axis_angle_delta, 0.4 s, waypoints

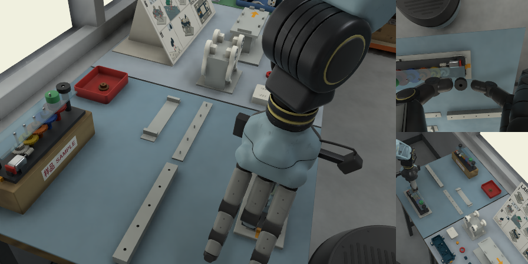R 553 234 68, 1 0 -100, 19 98 0, 33, tips 0 -29 158, 30 122 159, 0 27 160, -30 122 160. Camera 595 589 502, 15 -74 -66, -96 -26 8

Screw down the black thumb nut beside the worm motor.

position: -0.1 -0.1 0.0; rotation: -0.01 0.00 1.00 46.9; gripper: 3.3; thumb: 0.0 0.0 0.0; index: 0.0 0.3 -0.3; middle: 0.0 0.0 0.0; ring: 0.0 0.3 -0.2
